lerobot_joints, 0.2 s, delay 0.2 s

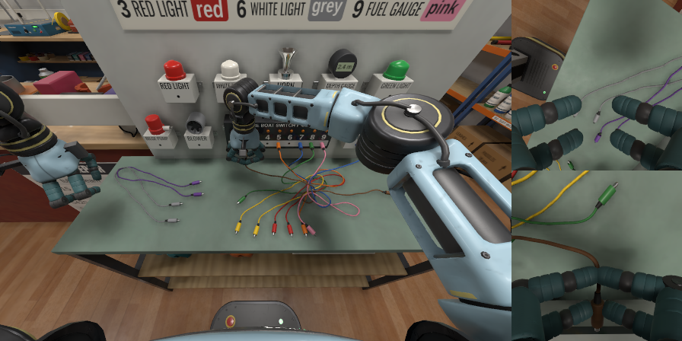R joints 103 0 -105 61 -73 83 148, 531 33 100, 2 0 -100, 0 100 0, 0, tips 19 -4 109, 19 6 108, -19 12 108, -19 -11 108. L joints 142 89 -122 120 -79 107 60, 362 383 175, -1 0 -100, 88 47 0, 25, tips 19 20 109, 19 -21 109, -19 -21 109, -19 21 109. Torso joints 645. Base. Head 0 48. Camera 132 2 503, 67 0 -75, 0 -100 0
{"right_j1.pos": 102.8, "right_j2.pos": 0.5, "right_j3.pos": -104.9, "right_j4.pos": 60.9, "right_j5.pos": -72.7, "right_j6.pos": 82.8, "right_j7.pos": 147.8, "right_grip.pos": 0, "right_thumb_x.pos": 18.6, "right_thumb_y.pos": -4.5, "right_thumb_z.pos": 108.7, "right_index_x.pos": 18.6, "right_index_y.pos": 6.4, "right_index_z.pos": 108.2, "right_middle_x.pos": -18.6, "right_middle_y.pos": 11.7, "right_middle_z.pos": 108.2, "right_ring_x.pos": -18.6, "right_ring_y.pos": -10.7, "right_ring_z.pos": 108.3, "left_j1.pos": 142.0, "left_j2.pos": 89.2, "left_j3.pos": -122.5, "left_j4.pos": 119.6, "left_j5.pos": -79.5, "left_j6.pos": 106.7, "left_j7.pos": 60.1, "left_grip.pos": 22, "left_thumb_x.pos": 18.6, "left_thumb_y.pos": 20.3, "left_thumb_z.pos": 109.2, "left_index_x.pos": 18.6, "left_index_y.pos": -20.6, "left_index_z.pos": 108.8, "left_middle_x.pos": -18.6, "left_middle_y.pos": -20.5, "left_middle_z.pos": 108.8, "left_ring_x.pos": -18.6, "left_ring_y.pos": 20.6, "left_ring_z.pos": 108.8, "t1.pos": 644.6, "forward.pos": 0.0, "left.pos": 0.0, "turn_left.pos": 0.0, "pan.pos": -0.1, "tilt.pos": 48.0}

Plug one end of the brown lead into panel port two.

{"right_j1.pos": 102.7, "right_j2.pos": -0.1, "right_j3.pos": -104.9, "right_j4.pos": 59.6, "right_j5.pos": -72.7, "right_j6.pos": 83.1, "right_j7.pos": 147.0, "right_grip.pos": 0, "right_thumb_x.pos": 18.6, "right_thumb_y.pos": 3.1, "right_thumb_z.pos": 102.6, "right_index_x.pos": 18.6, "right_index_y.pos": -5.3, "right_index_z.pos": 99.2, "right_middle_x.pos": -18.6, "right_middle_y.pos": 0.3, "right_middle_z.pos": 100.1, "right_ring_x.pos": -18.6, "right_ring_y.pos": 0.9, "right_ring_z.pos": 100.1, "left_j1.pos": 142.0, "left_j2.pos": 89.2, "left_j3.pos": -122.5, "left_j4.pos": 119.6, "left_j5.pos": -79.5, "left_j6.pos": 106.7, "left_j7.pos": 60.1, "left_grip.pos": 22, "left_thumb_x.pos": 18.6, "left_thumb_y.pos": 20.3, "left_thumb_z.pos": 109.3, "left_index_x.pos": 18.6, "left_index_y.pos": -20.1, "left_index_z.pos": 109.4, "left_middle_x.pos": -18.6, "left_middle_y.pos": -20.1, "left_middle_z.pos": 109.4, "left_ring_x.pos": -18.6, "left_ring_y.pos": 20.1, "left_ring_z.pos": 109.4, "t1.pos": 644.6, "forward.pos": 0.0, "left.pos": 0.0, "turn_left.pos": 0.0, "pan.pos": -0.1, "tilt.pos": 48.0}
